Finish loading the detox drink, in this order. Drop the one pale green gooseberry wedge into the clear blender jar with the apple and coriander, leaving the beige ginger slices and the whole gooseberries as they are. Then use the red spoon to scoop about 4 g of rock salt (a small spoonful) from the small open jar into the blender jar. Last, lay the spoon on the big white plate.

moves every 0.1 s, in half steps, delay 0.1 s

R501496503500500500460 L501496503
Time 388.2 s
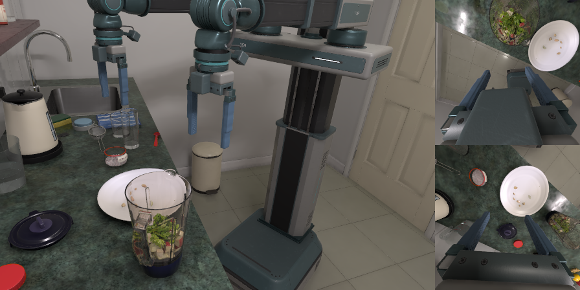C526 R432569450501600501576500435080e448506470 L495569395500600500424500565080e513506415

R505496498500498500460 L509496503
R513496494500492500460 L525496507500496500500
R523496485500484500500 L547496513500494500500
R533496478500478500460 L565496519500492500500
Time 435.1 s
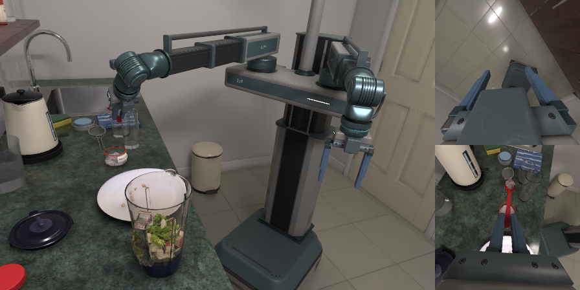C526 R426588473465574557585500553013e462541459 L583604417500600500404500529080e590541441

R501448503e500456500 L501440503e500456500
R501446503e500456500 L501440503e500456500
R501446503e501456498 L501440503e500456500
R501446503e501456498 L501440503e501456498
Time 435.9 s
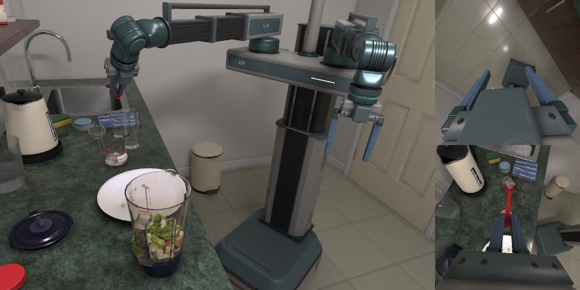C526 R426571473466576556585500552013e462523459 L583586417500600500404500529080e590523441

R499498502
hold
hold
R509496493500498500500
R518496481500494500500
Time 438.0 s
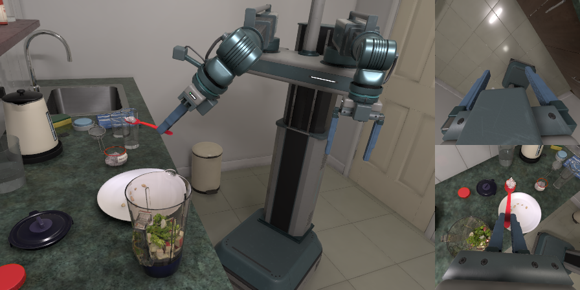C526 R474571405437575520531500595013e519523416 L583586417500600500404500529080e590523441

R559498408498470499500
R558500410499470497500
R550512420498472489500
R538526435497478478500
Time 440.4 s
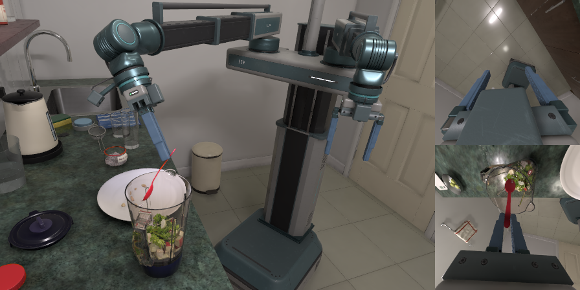C526 R476576385546583468501536593013e460523428 L583586417500600500404500529080e590523441

hold
R501494503
hold
hold
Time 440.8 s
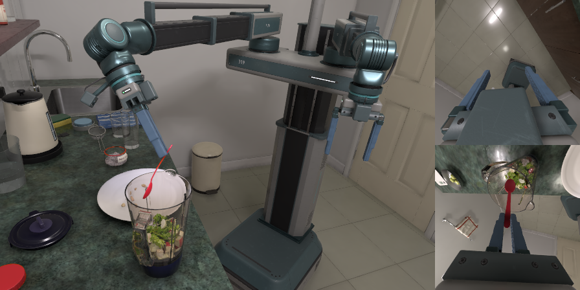C526 R475574385550581468500537593013e457523428 L583586417500600500404500529080e590523441

hold
hold
hold
R501496504
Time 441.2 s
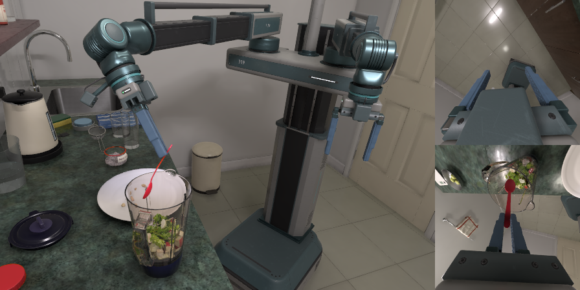C526 R475574385550581468500537593013e457523428 L583586417500600500404500529080e590523441

hold
hold
hold
hold
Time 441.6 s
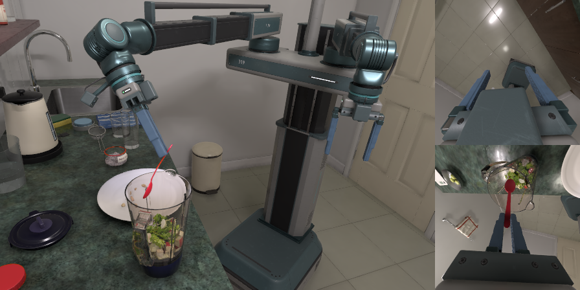C526 R475574386550581468500537593013e457523428 L583586417500600500404500529080e590523441

hold
hold
hold
hold
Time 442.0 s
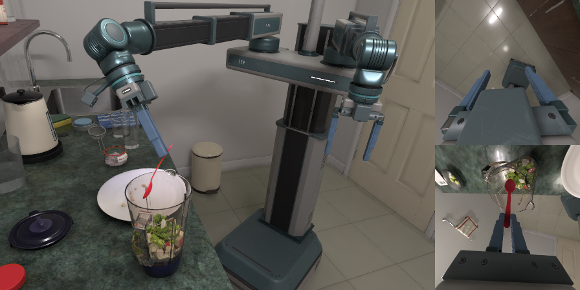C526 R475574386550581468500537593013e457523428 L583586417500600500404500529080e590523441

hold
hold
hold
hold
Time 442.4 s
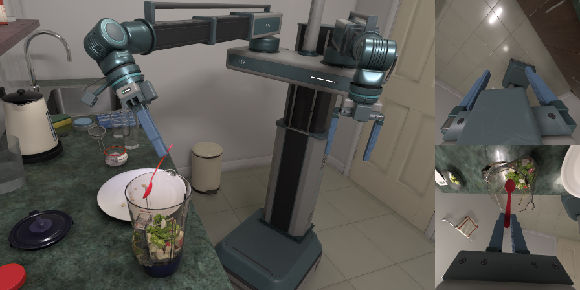C526 R475574386550581468500537593013e457523428 L583586417500600500404500529080e590523441

hold
hold
hold
hold
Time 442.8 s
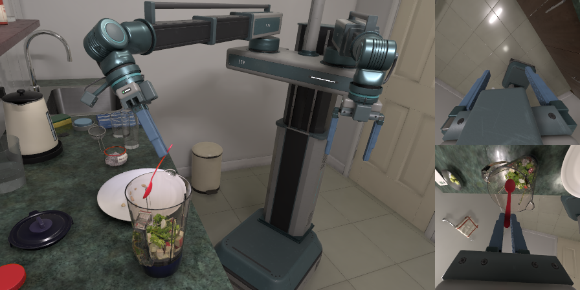C526 R475574386550581468500537593013e457523428 L583586417500600500404500529080e590523441

hold
hold
hold
hold
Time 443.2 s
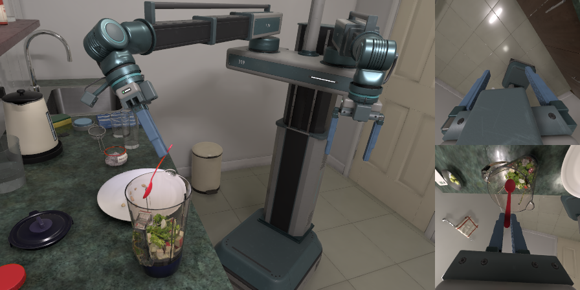C526 R475574386550581468500537593013e457523428 L583586417500600500404500529080e590523441

hold
hold
hold
hold
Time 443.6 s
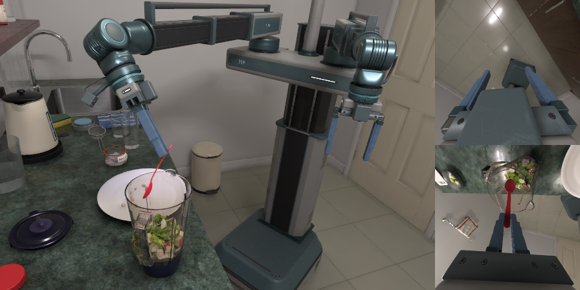C526 R475574386550581468500537593013e457523428 L583586417500600500404500529080e590523441

hold
hold
hold
hold
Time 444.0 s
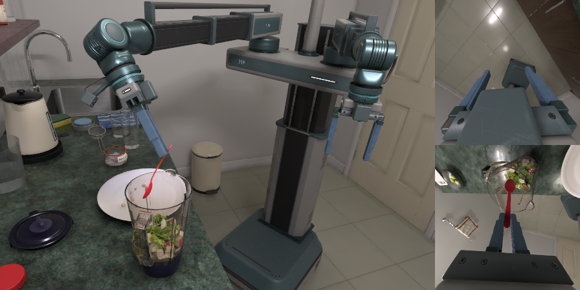C526 R475574386550581468500537593013e457523428 L583586417500600500404500529080e590523441

hold
hold
hold
hold
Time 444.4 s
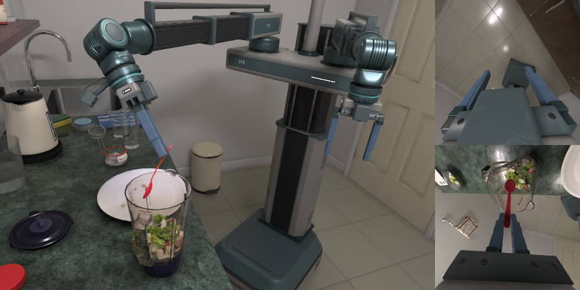C526 R475574386550581468500537593013e457523428 L583586417500600500404500529080e590523441

hold
hold
hold
hold
